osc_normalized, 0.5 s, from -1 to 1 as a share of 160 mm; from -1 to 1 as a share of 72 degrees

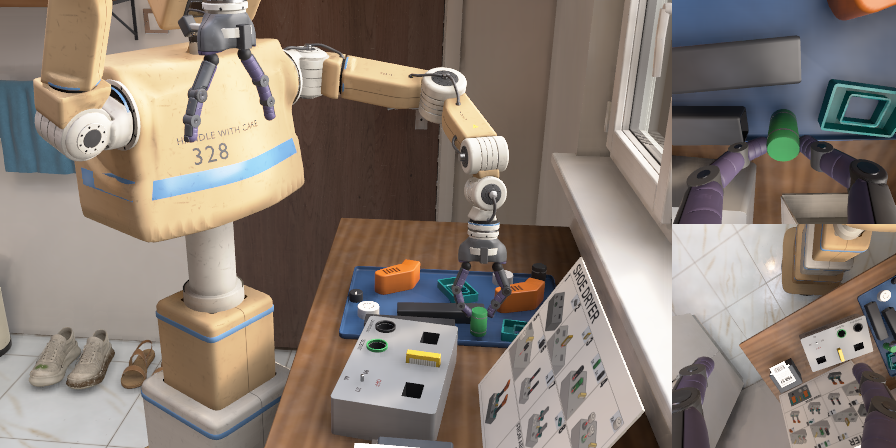R 342 -224 1364, 0 0 -100, 0 100 0, 126, tips 0 -74 146, 0 74 147. L 482 269 904, 12 -17 -98, 83 56 0, 25, tips 0 20 145, 0 -21 146. Base. Camera 1117 -924 1626, -60 71 -38, 77 64 -1

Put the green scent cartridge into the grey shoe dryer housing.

[0.000, 0.003, 0.000, 0.000, 0.000, 0.000, -1.00, 0.000, 0.000, 0.000, 0.000, 0.000, 0.000, -0.112, -0.403, 0.484, -0.003, 0.003, 0.022, 0.84, 0.000, 0.007, 0.003, 0.000, 0.000, 0.000, 0.000, 0.000, 0.000]
